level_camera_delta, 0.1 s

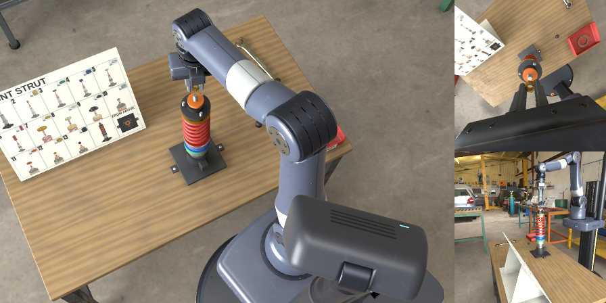R -35 1121 653, 0 100 1, 98 0 19, 18. Base. Camera 1584, 3 92 39, 100 -4 0

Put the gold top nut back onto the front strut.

R500509499500500500495 B500500500
